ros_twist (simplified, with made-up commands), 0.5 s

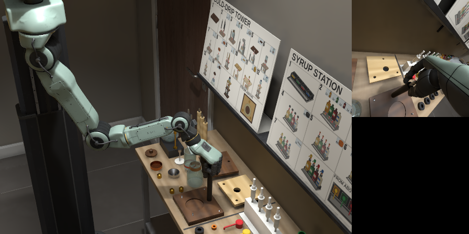R 368 562 169, 0 0 -100, 74 68 0, 0, tips 5 43 149, 35 65 149, 8 54 84, -14 51 75. Base. Camera 1899 -165 1520, -79 30 -54, 36 93 -1

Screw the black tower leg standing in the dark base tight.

twist: {linear: {x: 0.000, y: 0.000, z: 0.000}, angular: {x: 0.00, y: 0.00, z: 0.00}}
gripper: {position: 0.000}
thumb: {thumb_x: 0.018, thumb_y: 0.003, thumb_z: -0.004}
index: {index_x: -0.009, index_y: -0.006, index_z: -0.005}
middle: {middle_x: 0.000, middle_y: 0.000, middle_z: 0.000}
ring: {ring_x: 0.000, ring_y: 0.000, ring_z: 0.000}
cmd_vel: {linear: {x: 0.000, y: 0.000}, angular: {z: 0.000}}
